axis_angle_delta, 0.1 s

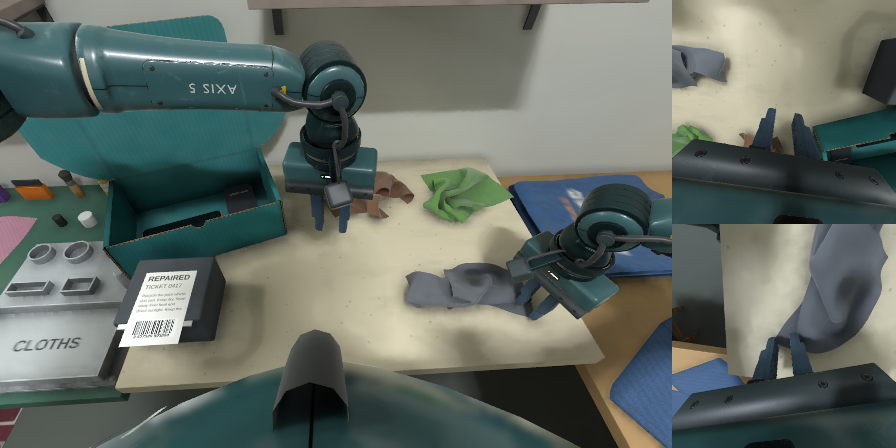R 345 -332 19, 1 0 -100, 91 40 0, 18. L 432 -15 143, 1 0 -100, 18 98 1, 24. Base. Head -3 48. Camera 108 -4 498, 67 -4 -74, -5 -100 0

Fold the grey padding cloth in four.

right position: 0.0 0.0 -0.2
